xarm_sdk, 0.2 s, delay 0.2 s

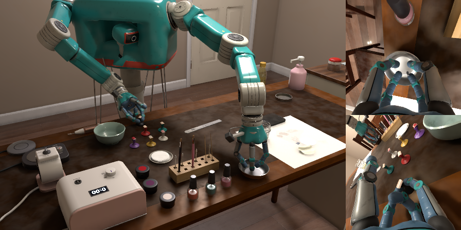R 338 176 21, 49 74 -47, -25 -40 -88, 44, tips 0 -75 123, 9 0 125, 0 -17 79, -8 0 125. L 554 621 36, 15 11 -98, 8 -99 -10, 20, tips 0 20 123, 20 0 123, 0 -13 122, -23 0 123. Camera 1436 631 612, -86 -25 -44, -28 96 0
right.set_servo_cartesian([338.4, 175.6, 20.5, -117.8, -0.6, -33.0])
right.set_gripper_position(298)
right.move_thumb(0.0, -74.9, 123.0)
right.move_index(9.4, 0.0, 125.0)
right.move_middle(0.0, -17.3, 79.3)
right.move_ring(-8.4, 0.0, 124.6)
left.set_servo_cartesian([554.5, 620.7, 35.7, -174.3, -9.3, 3.7])
left.set_gripper_position(133)
left.move_thumb(0.0, 19.9, 123.4)
left.move_index(19.7, 0.0, 123.2)
left.move_middle(0.0, -13.2, 121.8)
left.move_ring(-23.0, 0.0, 123.2)

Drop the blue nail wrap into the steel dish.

right.set_servo_cartesian([338.3, 175.6, 20.6, -117.8, -0.6, -33.0])
right.set_gripper_position(299)
right.move_index(-4.9, 0.0, 117.3)
right.move_middle(0.0, -17.1, 79.5)
right.move_ring(4.9, 0.0, 117.3)
left.set_servo_cartesian([554.3, 620.5, 35.7, -174.3, -9.2, 3.7])
left.set_gripper_position(177)
left.move_thumb(0.0, 19.8, 123.4)
left.move_index(19.6, 0.0, 123.3)
left.move_middle(0.0, -19.9, 123.8)
left.move_ring(-23.7, 0.0, 123.2)
